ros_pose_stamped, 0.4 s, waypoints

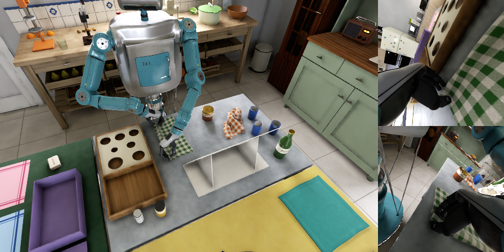R 307 -75 18, -8 0 -100, 15 99 -1, 27, tips 16 25 124, 21 68 125, 4 66 125. L 572 -79 21, 36 -1 -93, -8 100 -4, 27, tips 15 -26 124, 21 -68 126, 4 -68 125. Base. Camera 1191 -248 928, -62 28 -73, 40 92 2
right_pose: {position: {x: 0.3068, y: -0.0746, z: 0.0178}, orientation: {x: -0.077, y: -0.996, z: 0.003, w: 0.039}}
right_gripper: {position: 0.0269}
right_thumb: {thumb_x: 0.0155, thumb_y: 0.0254, thumb_z: 0.1242}
right_index: {index_x: 0.0213, index_y: 0.0681, index_z: 0.1255}
right_middle: {middle_x: 0.0039, middle_y: 0.0665, middle_z: 0.1248}
left_pose: {position: {x: 0.5724, y: -0.0786, z: 0.0206}, orientation: {x: -0.045, y: 0.982, z: -0.013, w: 0.184}}
left_gripper: {position: 0.0270}
left_thumb: {thumb_x: 0.0155, thumb_y: -0.0258, thumb_z: 0.1244}
left_index: {index_x: 0.0212, index_y: -0.0679, index_z: 0.1257}
left_middle: {middle_x: 0.0037, middle_y: -0.0678, middle_z: 0.1253}
base: {forward: 0.0000, left: 0.0000, turn_left: 0.000}

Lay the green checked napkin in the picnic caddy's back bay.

right_pose: {position: {x: 0.3069, y: -0.0746, z: 0.0299}, orientation: {x: -0.076, y: -0.996, z: 0.000, w: 0.040}}
right_gripper: {position: 0.0355}
right_thumb: {thumb_x: 0.0155, thumb_y: 0.0194, thumb_z: 0.1240}
right_index: {index_x: 0.0213, index_y: 0.0746, index_z: 0.1255}
right_middle: {middle_x: 0.0038, middle_y: 0.0741, middle_z: 0.1249}
left_pose: {position: {x: 0.5734, y: -0.0788, z: 0.0316}, orientation: {x: -0.045, y: 0.982, z: -0.015, w: 0.185}}
left_gripper: {position: 0.0342}
left_thumb: {thumb_x: 0.0154, thumb_y: -0.0204, thumb_z: 0.1245}
left_index: {index_x: 0.0211, index_y: -0.0733, index_z: 0.1256}
left_middle: {middle_x: 0.0037, middle_y: -0.0731, middle_z: 0.1253}
base: {forward: -0.0001, left: -0.0002, turn_left: 0.000}
